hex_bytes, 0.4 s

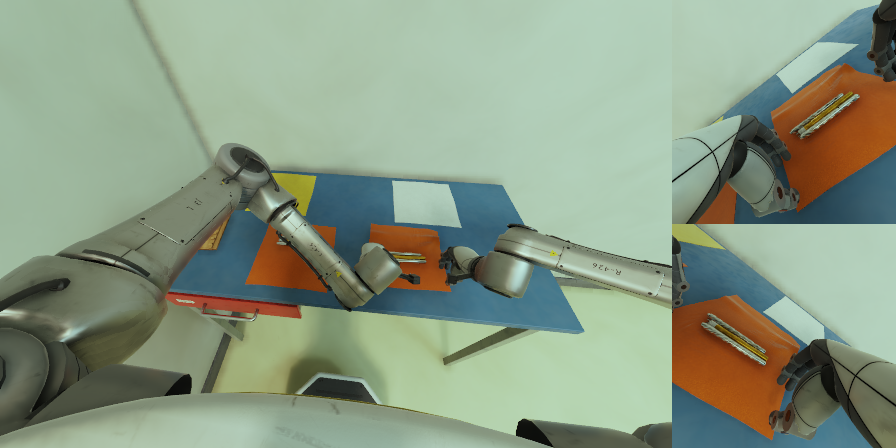R 334 620 319, 0 100 0, 11 0 99, 37, tips 14 25 134, 25 77 135, 7 78 135, -12 78 132. L 114 624 332, 0 100 -1, -9 -1 -100, 39, tips 14 -23 134, 25 -78 136, 7 -78 136, -11 -79 132. Base. Head 6 50. Camera 796, 0 77 64, 100 0 0

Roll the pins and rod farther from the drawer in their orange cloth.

7F87BD863800800800A22800800800800800800800800800800800800813827822800800800A2D80080080080080D800800800800800800800800800800800800
